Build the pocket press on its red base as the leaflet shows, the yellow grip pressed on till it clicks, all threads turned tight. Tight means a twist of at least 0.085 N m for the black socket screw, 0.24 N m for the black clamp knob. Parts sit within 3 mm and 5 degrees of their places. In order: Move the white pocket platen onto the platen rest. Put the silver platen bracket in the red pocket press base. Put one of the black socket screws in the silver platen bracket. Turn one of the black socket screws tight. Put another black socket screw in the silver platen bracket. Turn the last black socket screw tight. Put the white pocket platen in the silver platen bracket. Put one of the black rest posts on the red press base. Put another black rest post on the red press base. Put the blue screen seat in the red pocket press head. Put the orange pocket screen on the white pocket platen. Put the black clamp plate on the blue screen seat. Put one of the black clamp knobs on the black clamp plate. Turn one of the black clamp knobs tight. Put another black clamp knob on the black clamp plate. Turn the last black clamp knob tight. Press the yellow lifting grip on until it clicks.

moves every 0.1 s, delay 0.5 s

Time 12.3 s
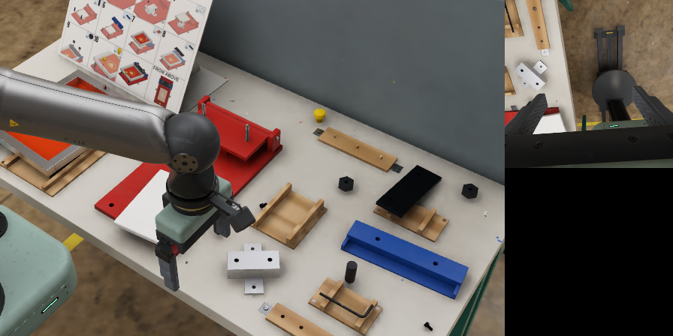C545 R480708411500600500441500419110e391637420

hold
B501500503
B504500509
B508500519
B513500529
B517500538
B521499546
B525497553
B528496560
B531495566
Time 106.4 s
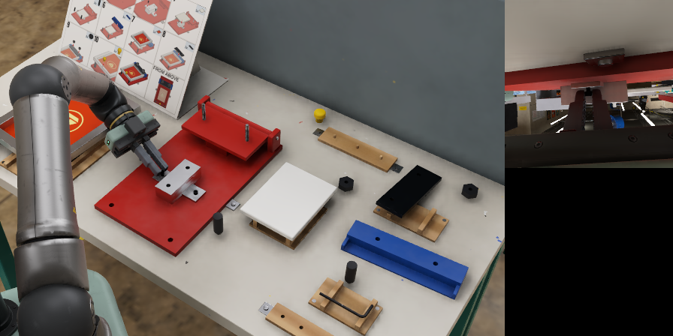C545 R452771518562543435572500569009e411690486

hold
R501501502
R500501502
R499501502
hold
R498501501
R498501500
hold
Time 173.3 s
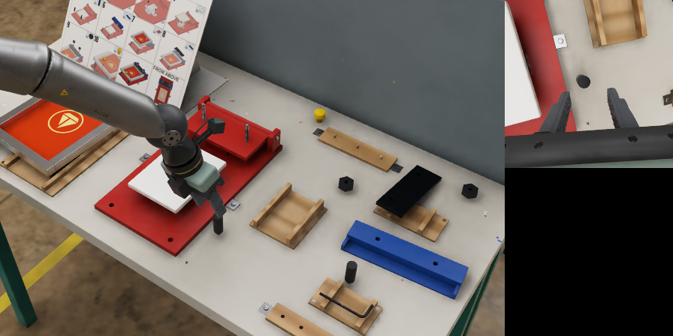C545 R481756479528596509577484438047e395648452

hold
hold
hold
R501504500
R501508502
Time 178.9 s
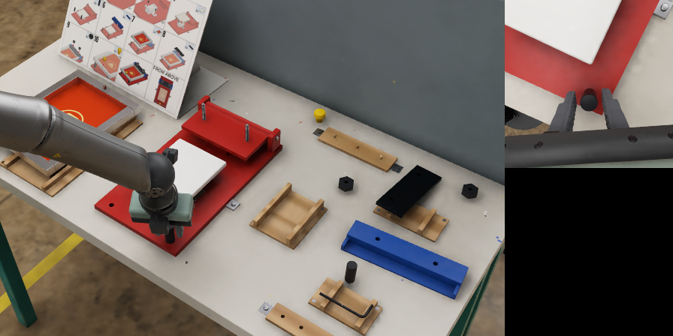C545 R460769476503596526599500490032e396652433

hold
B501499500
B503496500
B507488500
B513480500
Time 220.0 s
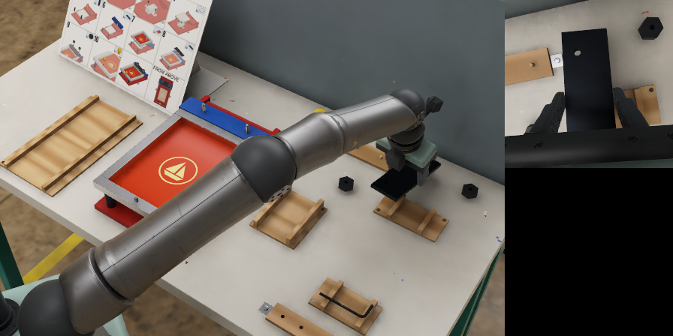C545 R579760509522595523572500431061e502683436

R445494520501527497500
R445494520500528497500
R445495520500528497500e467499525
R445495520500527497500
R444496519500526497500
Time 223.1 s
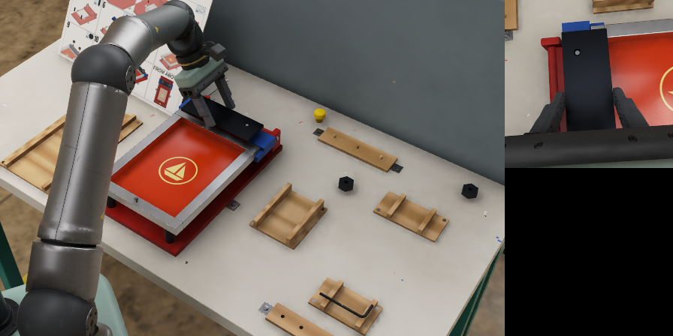C545 R484754544538588473442500419061e441674476

R500510500
R500507500
hold
R500501500
hold
hold
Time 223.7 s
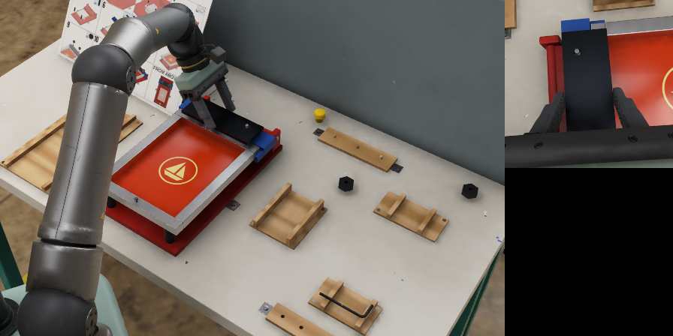C545 R484757544538588473442500419061e441674477

R500501499500500500513
hold
R500501500
hold
hold
hold
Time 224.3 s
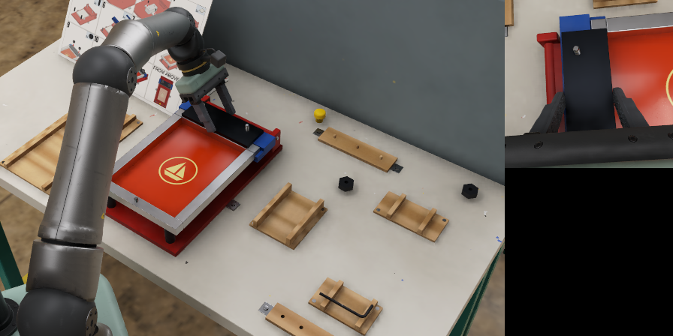C545 R484758544538588472442500419061e441675477

R503492498
R509485496500498500500
R525485489501490502500
R542490483502480505500
R549494480503470507500
R548498481503463509493
R545500482502460510500
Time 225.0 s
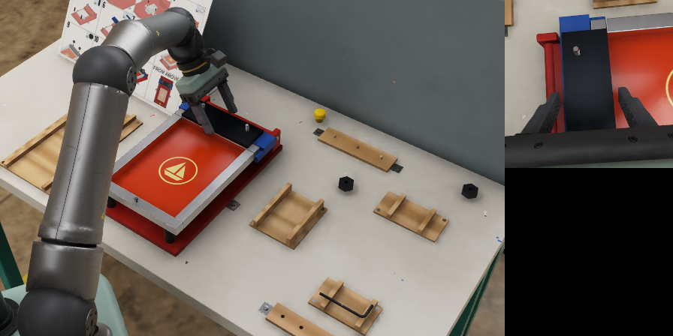C545 R484758543538588472442500419074e441675477

R544501482500458510495
R542502482498457510500
R542503480497456510495e551508469
R542506479495455510500
R543508478493456509500
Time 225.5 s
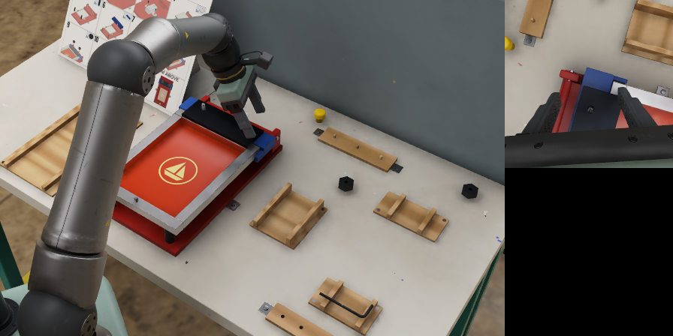C545 R505753535537593493482499402067e453662462

R543514478492457507500
R543520477492459506500
R536527480493466504500
R526531486494474502497
R513527493496483501500
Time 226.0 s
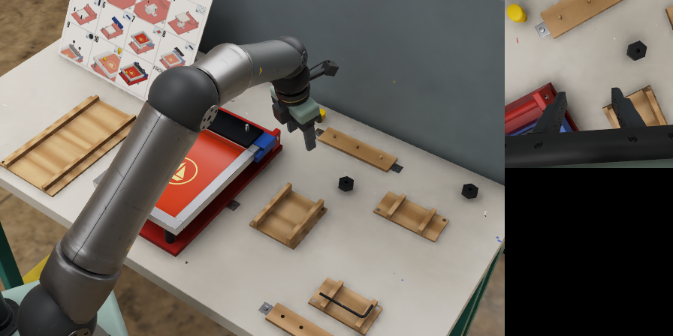C545 R529754524515598510560499420057e478663445

R505519498498492500500
R501509499
hold
R500500500
hold
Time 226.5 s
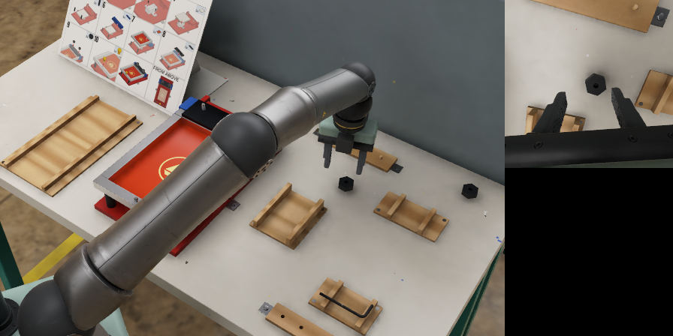C545 R548765514500600503596500472057e497682443

hold
hold
R500505500
R500511501500501500500
R500514501
R500512500500501500500
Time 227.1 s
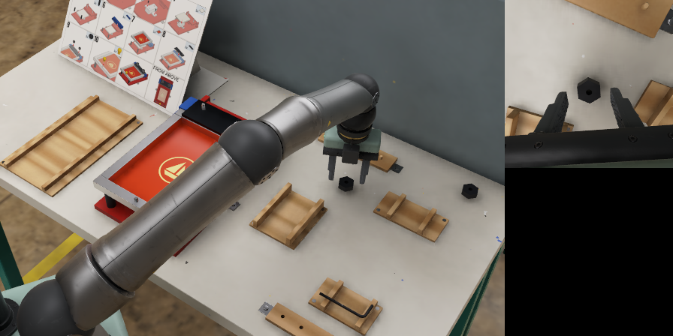C545 R551771513500600500599500483054e499685444

R500507500
R500503500
hold
hold
R500499500500500500460
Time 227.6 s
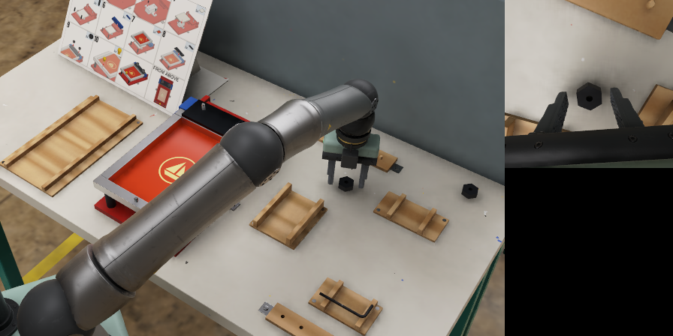C545 R551775513500600500598500482054e499687445

R500499500500500500460
R500500500500500500460
R500500500500500500490
R500500500500500500490
R500500500500500500490
hold
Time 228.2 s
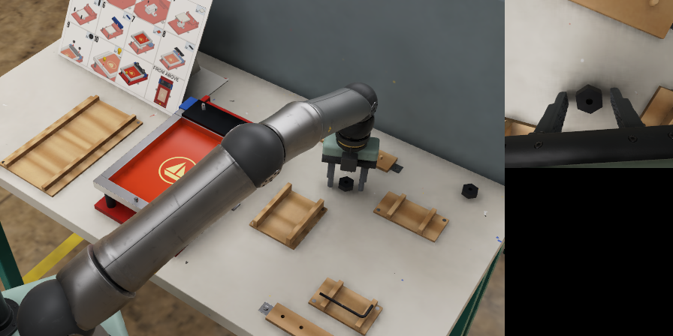C545 R551777513500600500598500481054e499688445

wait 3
R500491500
R498479501500498500500
R492462505500489500500
R483452509500479500500
R472453515500469500500
R463462520500463500500e488483499
R457472524499459500500e489488502
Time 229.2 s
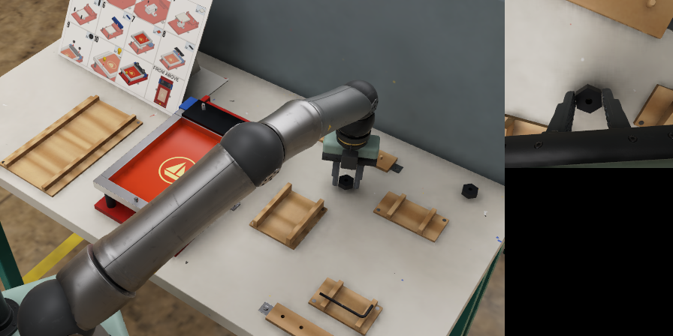C545 R551774513500600500598500482035e499687445

R454480524500456500500
R453487525500455501500
R454491525500454501500
R454494526500454500500
R453495526500454500500
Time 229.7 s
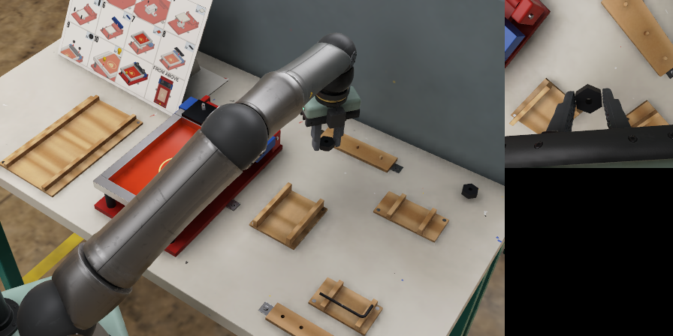C545 R537752521501600500594499534035e493677443

R453496525500455500500
R452497526500455500500
R450498527500457500500
R449500528500460500500
R452503525500466500500
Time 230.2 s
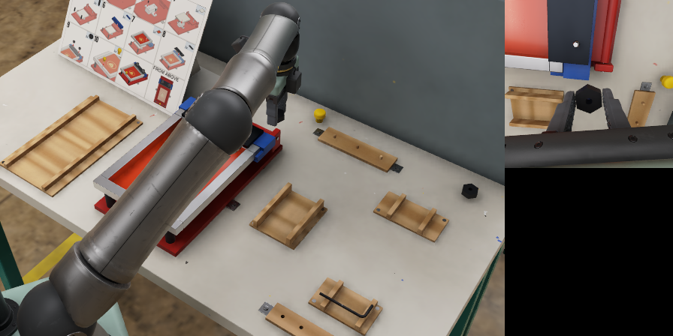C545 R511746535500600500534500594035e487673448

R459507522501474501500e490513520
R474511514501484501500e496512514
R488513507500492500500
R496508502
hold
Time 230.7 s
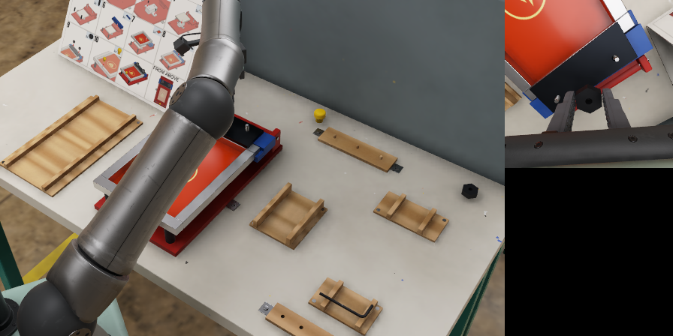C545 R483745549501600500455501589035e481676458

hold
hold
R501501500
R501503500
R501505500
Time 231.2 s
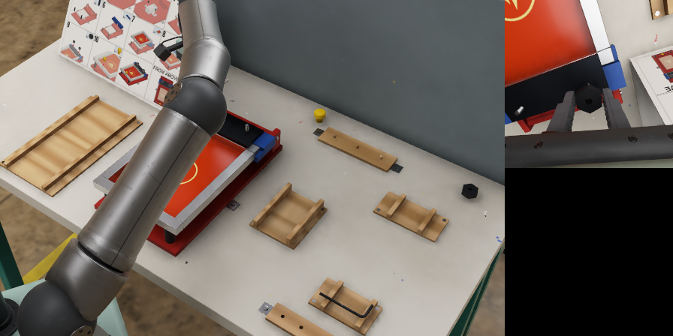C545 R473750555500600500437500578035e477681465

R500507500501500499500
R500509500
R500509500
R500508500
R501506500
hold
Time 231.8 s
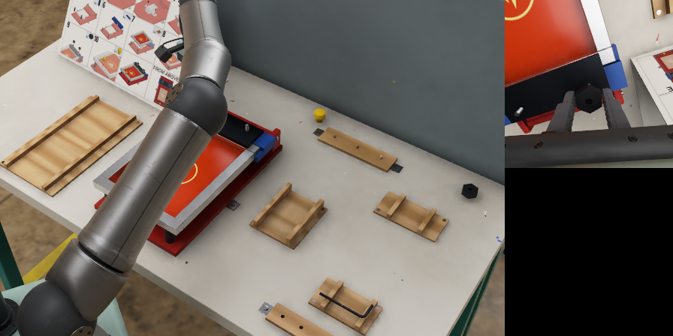C545 R474751555500600500437500578035e478682465

hold
R501501500500515500500
R501501500500532500500
R501501500500545500500
R501501500500553500500
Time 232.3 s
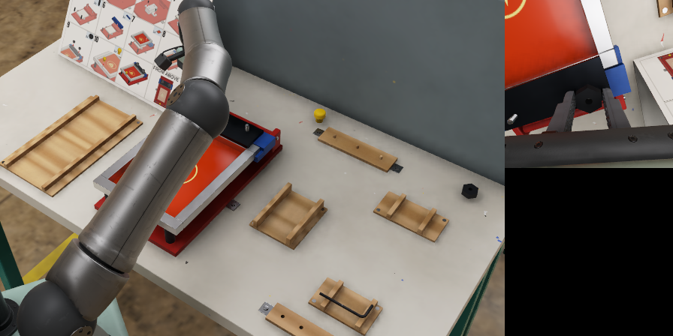C545 R473755555501600501437500578035e478682465

R501501500500557500500e491494503
R501501500500558500500
R501501500500557500500
R501501500500557500500
R501501500500558500500
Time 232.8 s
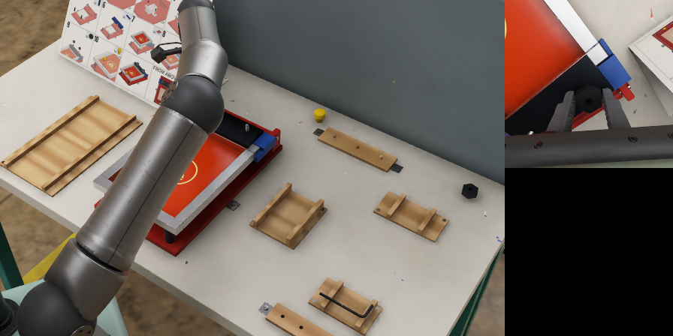C545 R473755555501600500474500597035e476680465

R501501500500558500500
R501501500500558500500
R501501500500557500500e491496502
R501501500500557500500
R501501500500558500500
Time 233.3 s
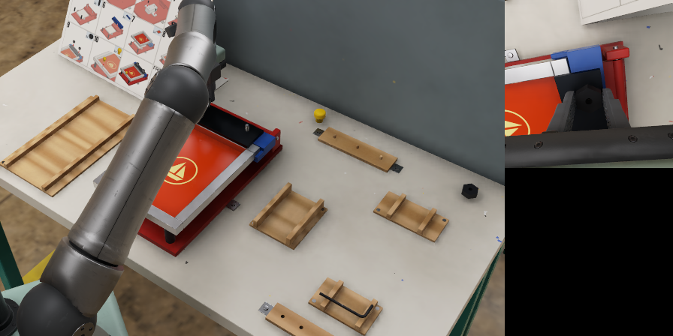C545 R473755555501600499574500568035e470677467

R500501500500558500500
R500501500500558500500
R500501500500557500500
R501501500500557500500
R501501500500558500500e491497502
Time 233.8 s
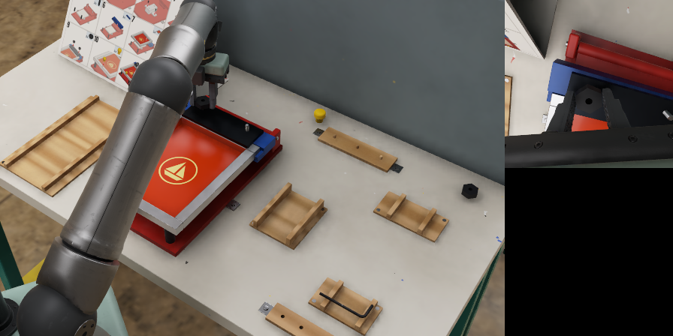C545 R473755555500600499597500476035e464674468

R501501500500558500500
R501501500500557500500
R501501500500557500500
R501501501500557500500
R501501501500558500500
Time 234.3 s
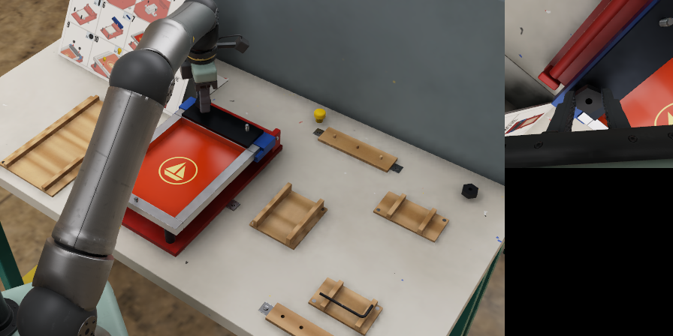C545 R473755555499600500512500401035e457671470

R501501501500558500500
R501501500500555500500
R501501500500541500500e485502505
R501502500499528500500e476505509
R501502500499522500500e463511515
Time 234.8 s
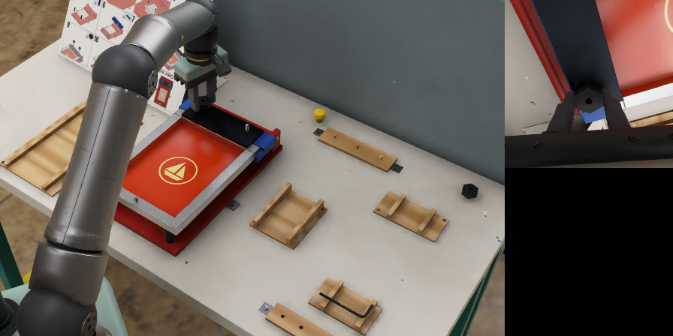C545 R473755555499600501417500444035e450670471

R501501500500515500510e465512514
R501501501500507499500
hold
hold
R499500500500491500500
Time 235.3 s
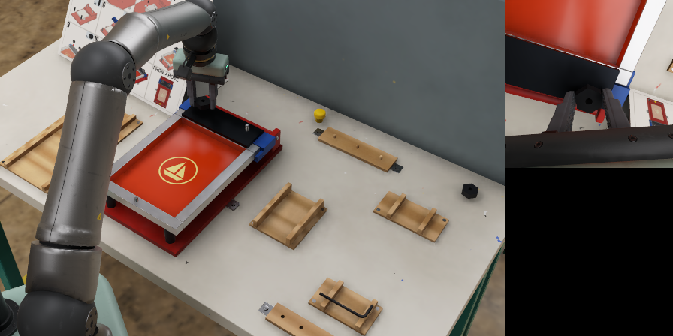C545 R473755555500600501404500528035e440670474

R499500500500478500500
R500500499500465500500
R500500499500453500500
R500499500500447500500
R500500500500446500500
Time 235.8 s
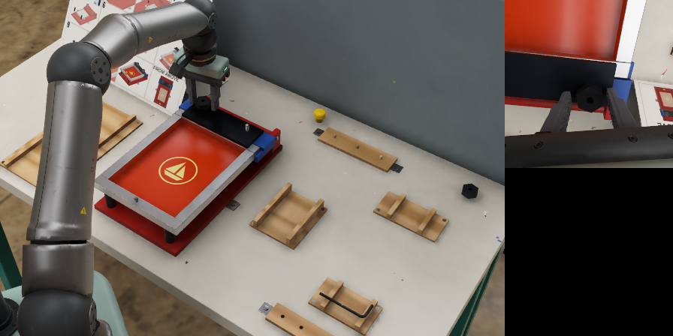C545 R474755555501600501409500542045e431673477

R500500500499445500500
R500500500499445500500
R500500500500445501500
R500500500500445501500
R500500500500445500500
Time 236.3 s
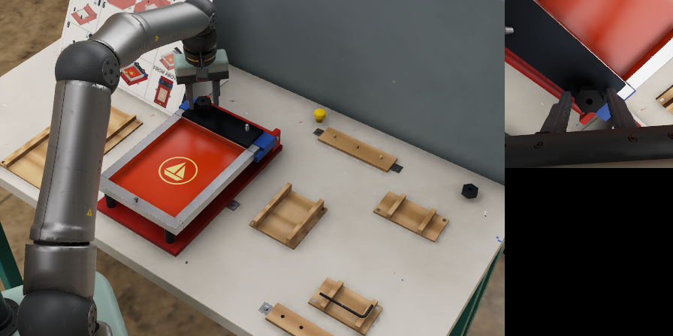C545 R474755555500600502402500482045e436671475

R499500500500445500500
R500500500500445500500
R500500500500446500500
R500500499500445500500
R500500499500445500500
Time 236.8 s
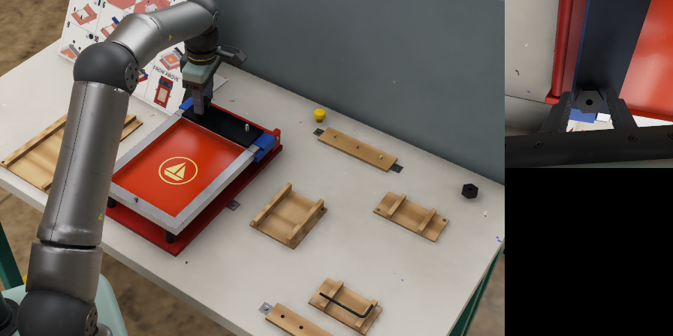C545 R474755555499600500467500406045e443671474

R500500500500445500500
R500500500500445500500
R501500500500446500500
R501500500499445500500
R500500500499445500500
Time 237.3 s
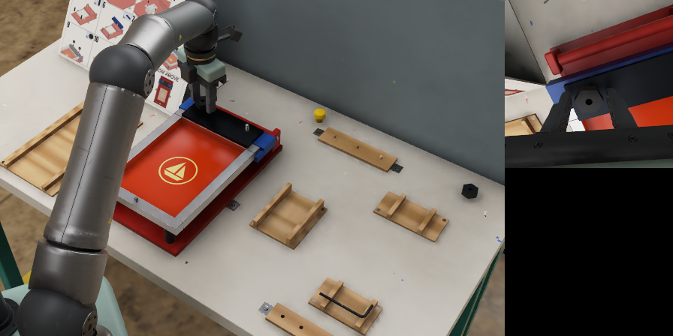C545 R473755555499600499573500432045e450671472

R500500500500445500500
R500501500500445500500
R500501501500445500500
R500500500500450500500
R500500500500459500500
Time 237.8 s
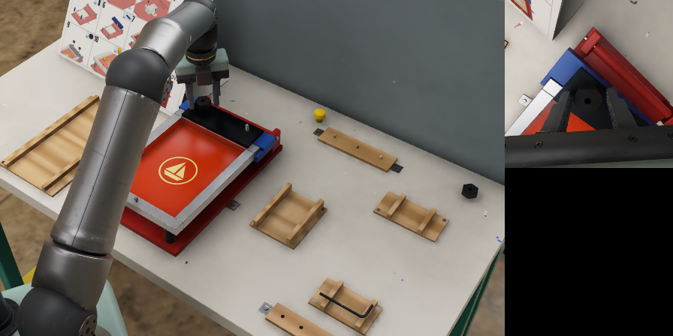C545 R474755554501600499596500530045e456672470

R500500500500473500500
R500500500500488500500
hold
hold
hold
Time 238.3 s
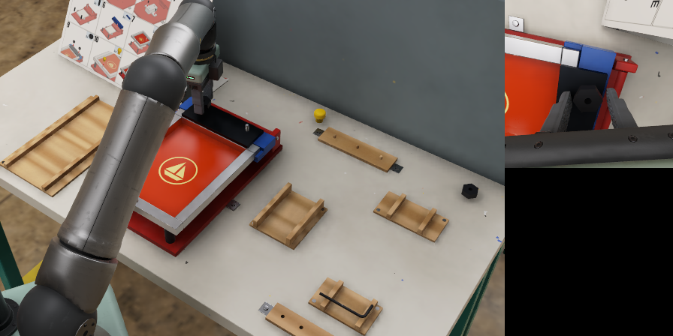C545 R474755555502600500524500597045e463673468

R500500500500500500460
R500500500500500500460
R500500500500500500467
hold
R500500500500508500500
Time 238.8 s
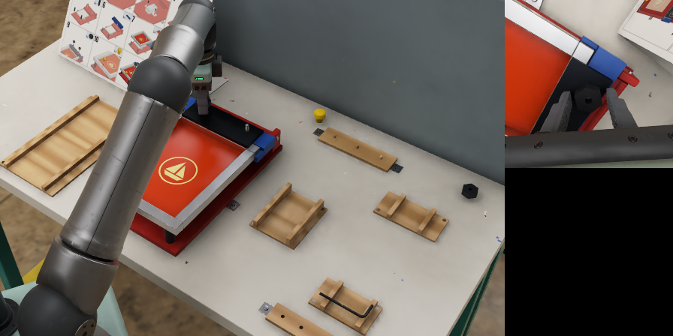C545 R474755555502600500500500600045e464673468

R500500500500522500500
R500500500500535500500
R500500500500546500500
R500500500500553500500
R500500501500555500500
R500500501500555500500
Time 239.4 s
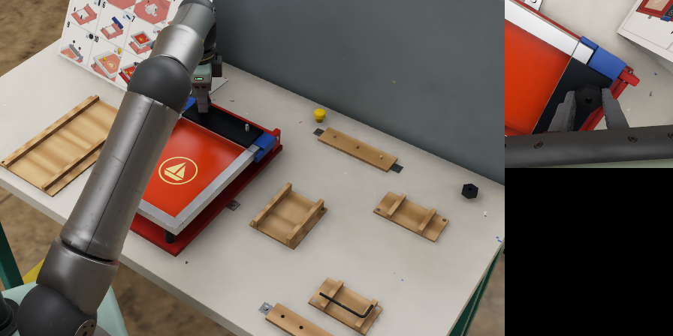C545 R474755555502600500501500600032e464673468

R500500501501555500500
R500500501500555500500
R500500501500555500500
R501500501500555500500
R501500501500555499500
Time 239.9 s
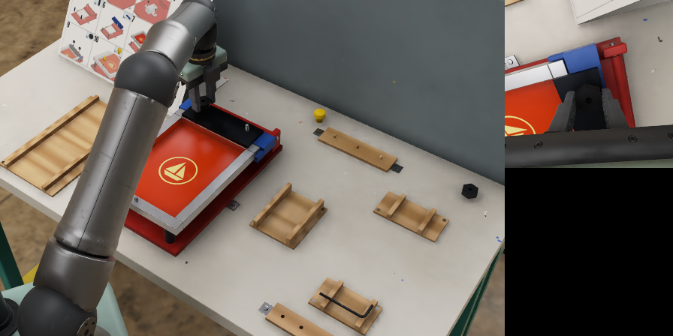C545 R474755554501600499573500569032e458672469

R501500501500555499500
R501500501500555500500
R501500501500555499500
R502500501500555499500e484500504
R502500501500555499500
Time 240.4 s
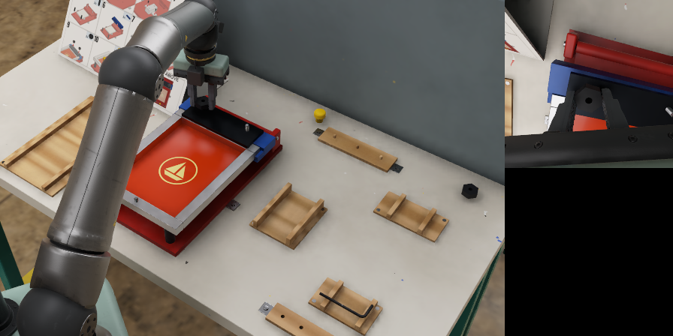C545 R473755554499600498596500471032e452671471

R502500501500555499500
R502500500500555499500
R502500500500555500500
R502500500500555500500
R502500500499555500500
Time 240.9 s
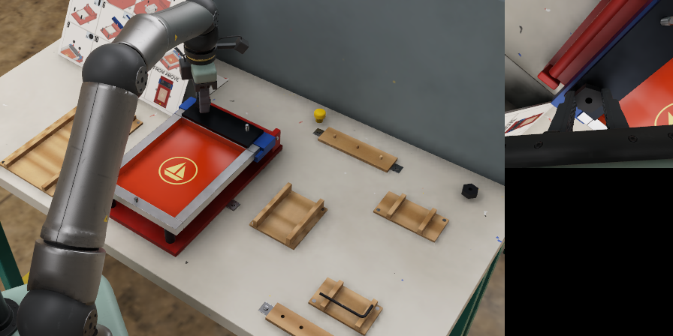C545 R473755555498600500513500401032e445671473

R502500499499555500500
R501500499499555500500
R501500499499550500500
R501500499499542500500
R501500499499528500512
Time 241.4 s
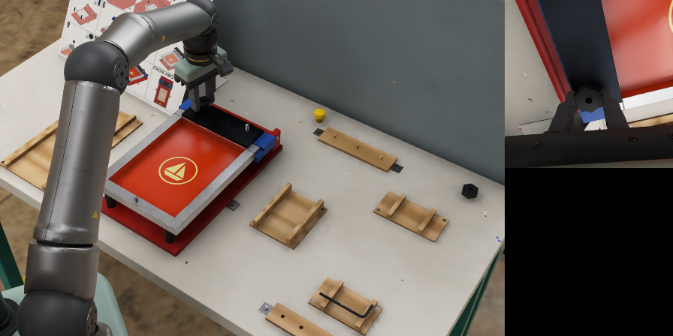C545 R473755555499600502420500440032e438671475

R501500499499512500500
hold
hold
R499501500500492500500
R499500500500479500500
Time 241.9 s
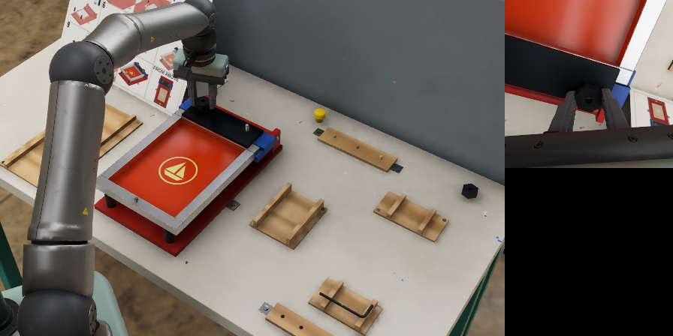C545 R474756555501600502405500531032e432673477

R500500500500465500500
R500500500500453500500
R500500500500447500500
R500500500500445500500
R500500500500445500500
